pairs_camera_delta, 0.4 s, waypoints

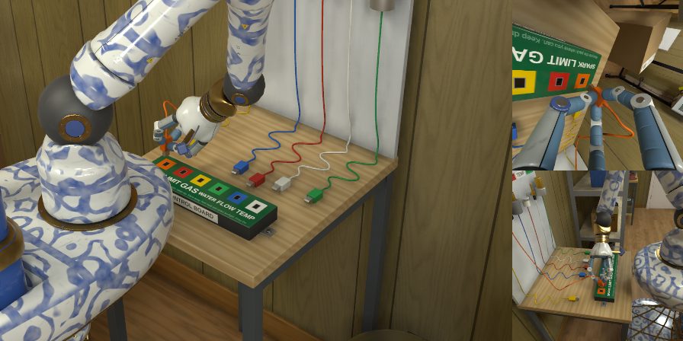R -167 -58 1668, -58 36 73, -45 -89 8, 12, tips 0 -9 146, 16 7 144, -15 6 144. Camera 1717, 0 -83 -56

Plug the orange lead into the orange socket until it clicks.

position x=+0 y=+10 z=+7 rotation rx=+5.9 ry=-4.7 rz=-1.5 grip=-12 thumb thumb_x=+0 thumb_y=+3 thumb_z=-1 index index_x=-17 index_y=-4 index_z=-9 middle middle_x=+18 middle_y=-3 middle_z=-9
